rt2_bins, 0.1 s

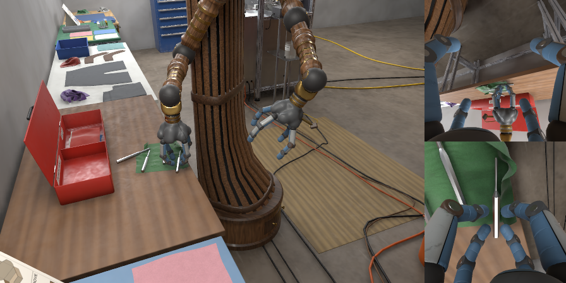R 3 -628 883, 0 1 -100, 96 -29 0, 36, tips 0 -29 178, 28 0 177, 0 27 178, -27 0 178. L 331 -480 983, -50 -14 -86, 78 -51 -37, 160, tips 0 89 179, 90 0 179, 0 -90 179, -90 0 179. Base. Camera 654 -1505 1599, -42 75 -51, 88 47 -3

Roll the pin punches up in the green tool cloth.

0 128 128 126 128 128 128 216 128 131 126 123 128 125 128 124 125 133 128 125 128 128 128 128 128 128 47 128 128 128 128 128 128 128 128 128 128 128 128 128 128 128
